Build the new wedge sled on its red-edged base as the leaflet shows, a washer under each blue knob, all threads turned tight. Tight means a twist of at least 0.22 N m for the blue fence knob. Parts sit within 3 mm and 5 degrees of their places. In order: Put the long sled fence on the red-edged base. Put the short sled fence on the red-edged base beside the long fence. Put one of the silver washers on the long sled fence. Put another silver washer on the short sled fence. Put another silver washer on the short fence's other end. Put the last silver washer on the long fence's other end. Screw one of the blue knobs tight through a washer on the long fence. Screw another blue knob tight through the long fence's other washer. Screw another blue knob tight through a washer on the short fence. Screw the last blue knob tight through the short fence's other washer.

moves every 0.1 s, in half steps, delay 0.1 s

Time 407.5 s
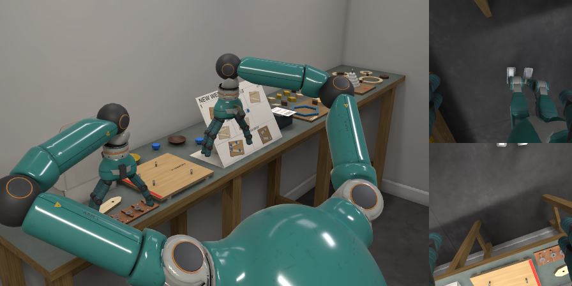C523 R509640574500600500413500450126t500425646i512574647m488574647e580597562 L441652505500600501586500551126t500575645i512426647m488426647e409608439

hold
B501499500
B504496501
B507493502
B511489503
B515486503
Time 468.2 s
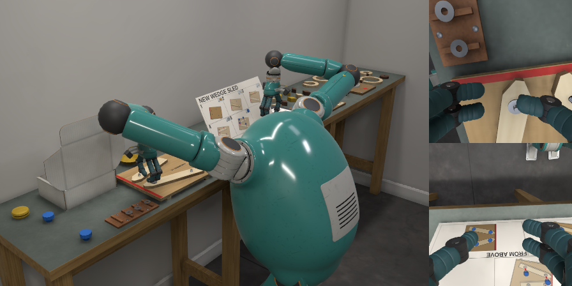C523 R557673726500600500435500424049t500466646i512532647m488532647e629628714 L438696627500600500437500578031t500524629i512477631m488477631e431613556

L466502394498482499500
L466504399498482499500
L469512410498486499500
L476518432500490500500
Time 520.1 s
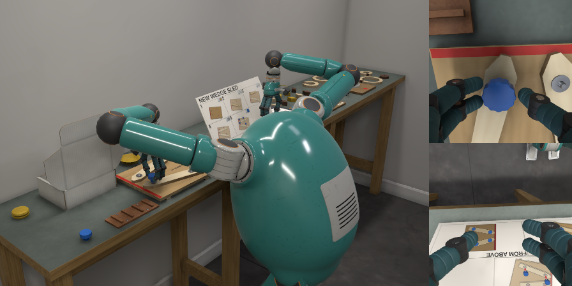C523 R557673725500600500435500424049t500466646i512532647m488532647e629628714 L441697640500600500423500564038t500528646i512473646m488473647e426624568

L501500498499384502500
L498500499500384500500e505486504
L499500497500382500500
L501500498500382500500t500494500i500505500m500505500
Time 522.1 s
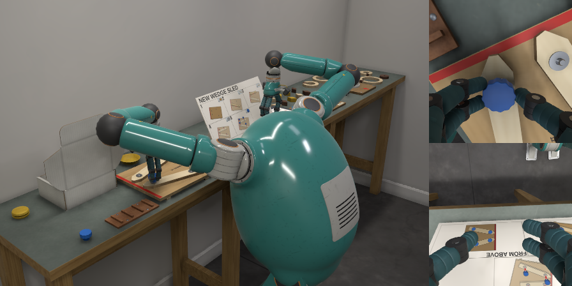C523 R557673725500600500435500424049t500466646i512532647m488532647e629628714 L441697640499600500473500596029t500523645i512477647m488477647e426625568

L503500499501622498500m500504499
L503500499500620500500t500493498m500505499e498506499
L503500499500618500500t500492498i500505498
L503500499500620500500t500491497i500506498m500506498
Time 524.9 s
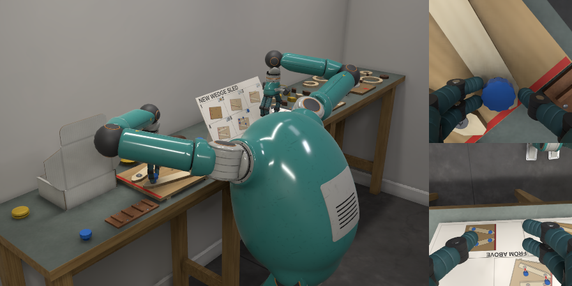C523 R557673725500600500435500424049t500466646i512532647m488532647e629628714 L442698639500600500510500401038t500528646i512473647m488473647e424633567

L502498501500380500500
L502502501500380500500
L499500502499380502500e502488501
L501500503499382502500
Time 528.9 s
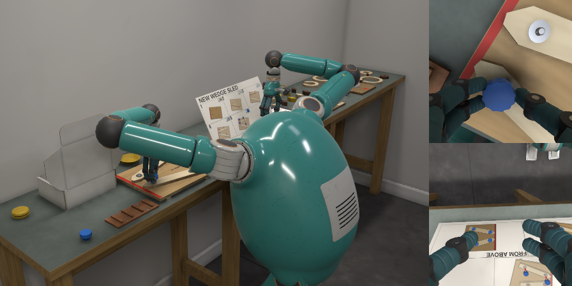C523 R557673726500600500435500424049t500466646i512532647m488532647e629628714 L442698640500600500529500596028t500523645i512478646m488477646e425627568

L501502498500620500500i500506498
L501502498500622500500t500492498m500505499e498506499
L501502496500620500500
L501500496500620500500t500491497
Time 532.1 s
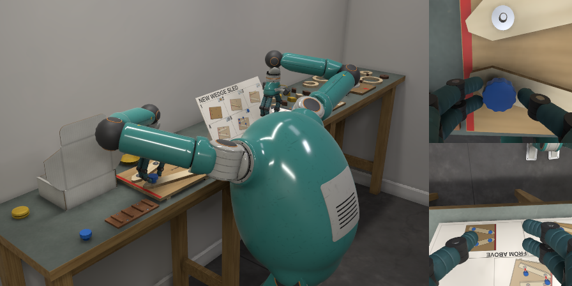C523 R557673725500600500435500424049t500466646i512532647m488532647e629628714 L442698640500600500557500582037t500528645i512473647m488473647e425628568

L498502499500380500500e503492503
L498500499499380502500
L498498499499382502500
L498502499498380499500e503488503
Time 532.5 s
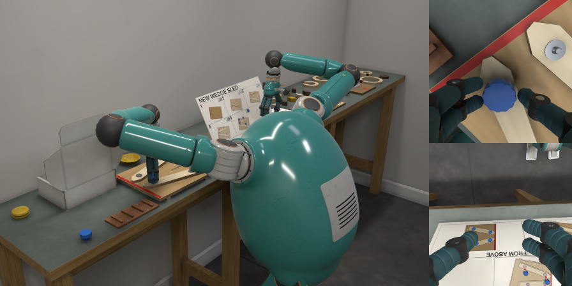C523 R557672725499600500435500424049t500466646i512532647m488532647e629628714 L441698640499600500472499596037t500528645i512473647m488473647e426626568

L498500499500380500500
L499498497500382500500
L499498497500380500500e504486499
L499500497500378500500
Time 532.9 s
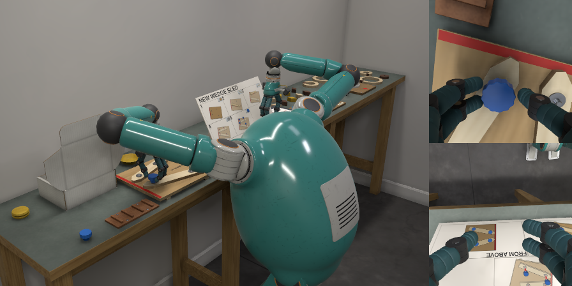C523 R557673726500600500435500424049t500466646i512532647m488532647e629628714 L441698639500600500408500539037t500528645i512473647m488473647e426624568

L500500500499380502500
L501500498498382499500t500496500i500505500m500505500
L501500498500382500500m500501500e504486499
L501500498500394500500t500496500i500505500m500499500
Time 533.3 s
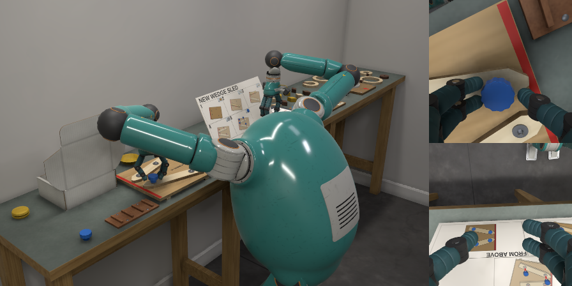C523 R557673726500600500435500424049t500466646i512532647m488532647e629628714 L441698639500600500412500452036t500527645i512474647m488474647e427621568

L500500500499438502500i500502499m500503499
L498502499500496500500t500493498i500507498m500509498
L497502501500558500500t500488496i500510497m500513497
L497502501500598500500t500487495i500511497
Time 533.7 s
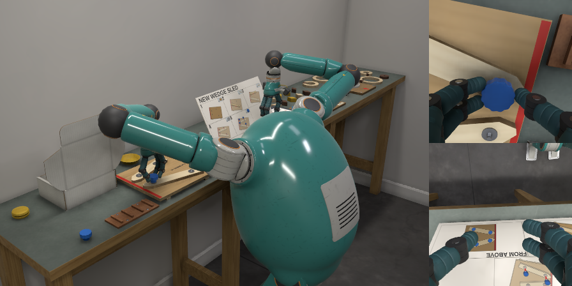C523 R557673725500600500435500424049t500466646i512532647m488532647e629628714 L441698639500600500441500419030t500523645i512476646m488476646e428620568

L497502501500616500500t500489496m500510497e497508501
L497502501500620500500t500488496i500511497m500511497
L499500502500620500500t500490497m500510498
L499500502500620500500
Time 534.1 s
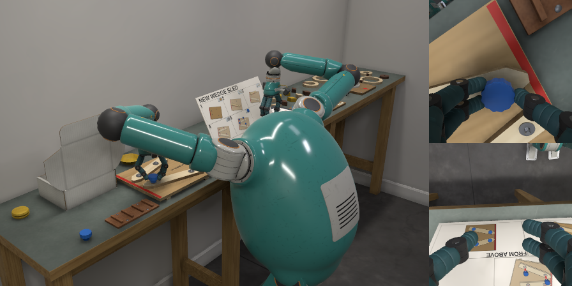C523 R557673725500600500435500424049t500466646i512532647m488532647e629628714 L441698639500600500401500486028t500522644i512477646m488477646e427622568

L499502502500620500500t500492498i500508498m500508498e497508501
L500502500500620500500t500493498i500507498m500507498
L502502501500620500500t500492498m500508498
L502502501501620498500t500491497i500508498
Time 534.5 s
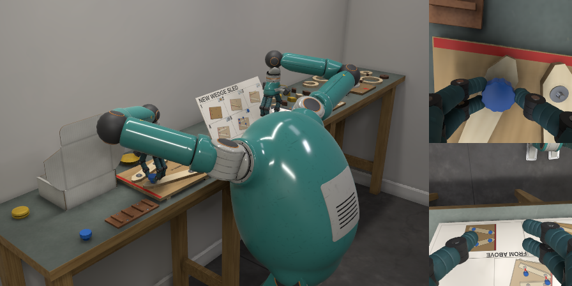C523 R557673725500600500435500424049t500466646i512532647m488532647e629628714 L441698640499600500427500568028t500523645i512477646m488477646e426625568

L502502501501620498500t500490497e498506499
L502502501500620500500
L503502499500620500500t500491497
L501502498500620500500t500492498i500506499m500507499
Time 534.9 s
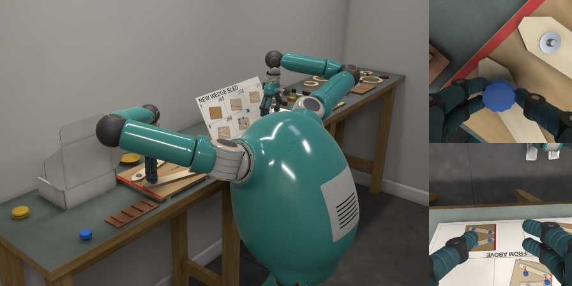C523 R557673725500600500435500424049t500466646i512532647m488532647e629628714 L442698640500600500507500600028t500523645i512478646m488477646e425627568

L501502498500620500500t500491497i500507498m500507498e498508499
L501502498500620500500
L501502498501622498500t500492497
L501502498501620498500t500492498i500506499e499506497
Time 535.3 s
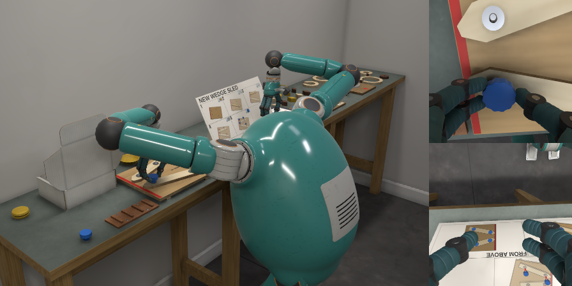C523 R557673726500600500435500424049t500466646i512532647m488532647e629628714 L442698640500600500582500557028t500523645i512478646m488478646e425629568

L501502496500620500500t500491497
L501502496500620500500
L499502497500620500500
L499502497501620498500i500507498e499506497
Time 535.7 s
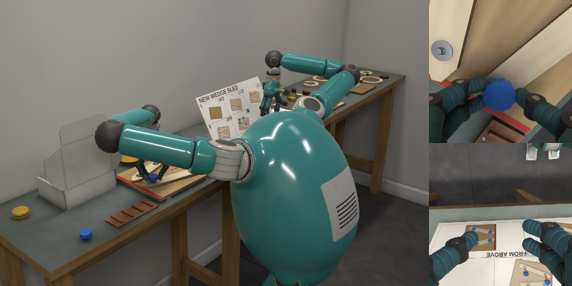C523 R557673726500600500435500424049t500466646i512532647m488532647e629628714 L442698639500600500596500473028t500523645i512478647m488477646e424631567

L499502497501620498500t500490497m500507498
L497502497500620500500
L496502499500620500500
L498502499500604500500t500494498i500505499m500505499e499504502
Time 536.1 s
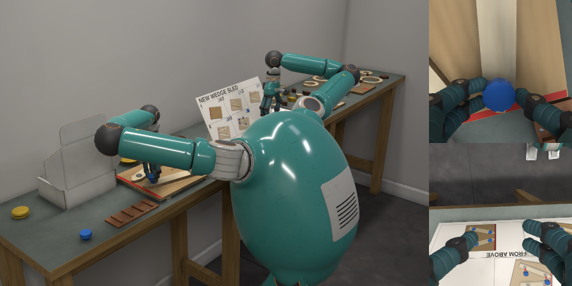C523 R557673726500600500435500424049t500466646i512532647m488532647e629628714 L442698639500600500539500408028t500523645i512478646m488477646e424633567

L498502499500560500500t500499500i500501500m500501500
Lt500501500i500499500m500499500
Lt500503500i500498500m500498500
Lt500503500i500498500m500497500
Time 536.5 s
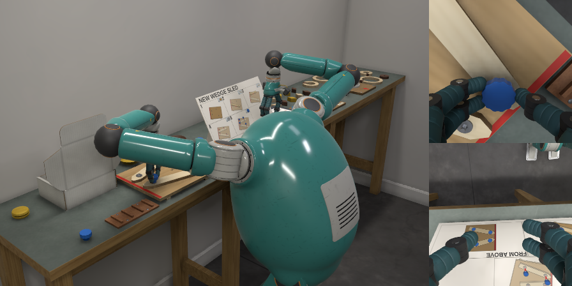C523 R557673725500600500435500424049t500466646i512532647m488532647e629628714 L442698639500600500491500400030t500524645i512476647m488476647e424633567

Li500498500m500498500
Lt500501500
L500498500500486500500
L500496500500444500500
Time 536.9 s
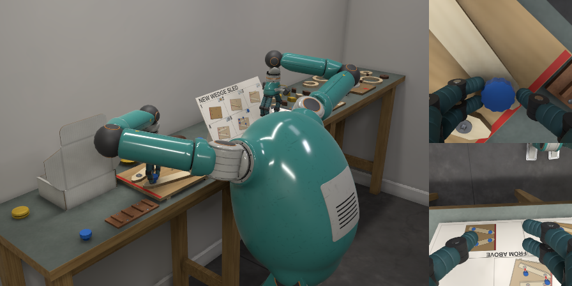C523 R557673725500600500435500424049t500466646i512532647m488532647e629628714 L441698639500600500491500400035t500526645i512474647m488474647e424634567

L500494500500404500500i500499500
L502496501500388500500e502490501
L502500501500388500500t500501500
L501500503500388500500e503488503
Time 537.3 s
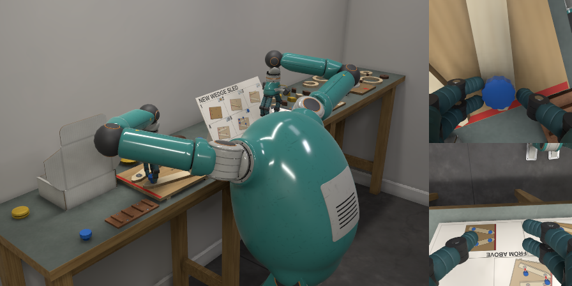C523 R557673725500600500435500424049t500466646i512532647m488532647e629628714 L442698639500600500549500413036t500526645i512473647m488474647e424632566

L501500503497386501500m500499500
L501498503499388502500t500501501
L500502500500386500500
L500500500500388500500e503488503
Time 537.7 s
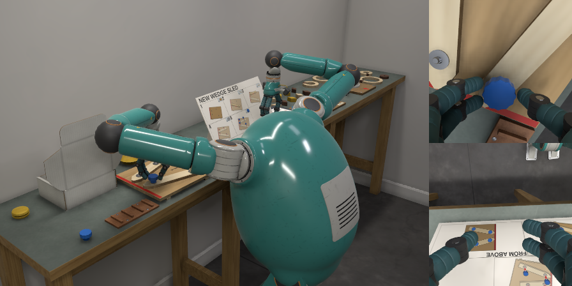C523 R557673725500600500435500424049t500466646i512532647m488532647e629628714 L442698639500600500598500478037t500527645i512473647m488473647e424631567

L499500502500386500500
L499500502499386502500
L499500502500386500500
L497500501500388500500e503490503
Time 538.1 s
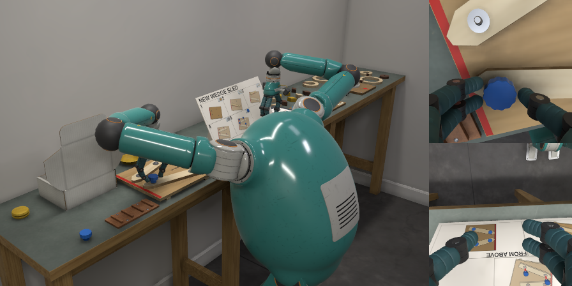C523 R557673725500600500435500424049t500466646i512532647m488532647e629628714 L442698640500600500581500558038t500528646i512473647m488473647e425629568

L497500501500386500500
L497500501499386502500
L498502499497386501500e503488503
L498500499500386500500
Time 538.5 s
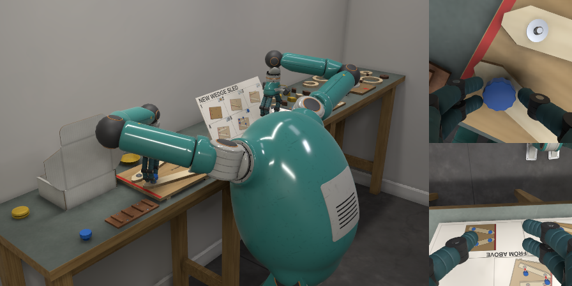C523 R557673725500600500435500424049t500466646i512532647m488532647e629628714 L441698640500600500511500599038t500528646i512473647m488473647e425627568

L500498500500386500500
L499502497500388500500
L498500499499388502500e504486501
L498500499499386502500
